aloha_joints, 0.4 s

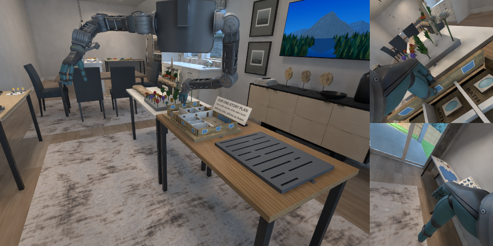R joints 78 110 -97 128 -116 39 -151, 391 -471 1207, 0 0 -100, 100 -1 0, 96, tips 15 -12 123, 21 106 124, 4 106 125, -13 107 122. L joints -16 10 -115 84 5 -48 -38, -340 -64 912, -4 -2 -100, 84 55 -5, 3, tips 17 -35 124, 25 -54 126, 7 -53 126, -10 -43 56. Torso joints 618. Base. Camera 1232 196 1366, -92 -14 -37, -16 99 2
[-0.274, 0.182, -2.013, 1.460, 0.088, -0.834, -0.670, 0.03, 0.017, -0.035, 0.124, 0.025, -0.054, 0.126, 0.007, -0.053, 0.126, -0.010, -0.043, 0.056, 1.365, 1.923, -1.684, 2.230, -2.016, 0.689, -2.632, 1.00, 0.015, -0.012, 0.123, 0.021, 0.106, 0.124, 0.004, 0.106, 0.125, -0.013, 0.107, 0.122, 0.618, 0.000, 0.000, 0.000]

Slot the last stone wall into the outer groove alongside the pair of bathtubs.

[-0.272, 0.172, -2.013, 1.424, 0.096, -0.805, -0.675, 0.00, 0.018, -0.053, 0.117, 0.022, -0.044, 0.122, 0.006, -0.045, 0.122, -0.010, -0.043, 0.056, 1.365, 1.924, -1.684, 2.230, -2.015, 0.689, -2.633, 1.00, 0.015, -0.012, 0.123, 0.021, 0.106, 0.124, 0.004, 0.106, 0.125, -0.013, 0.107, 0.122, 0.617, 0.000, 0.000, 0.000]
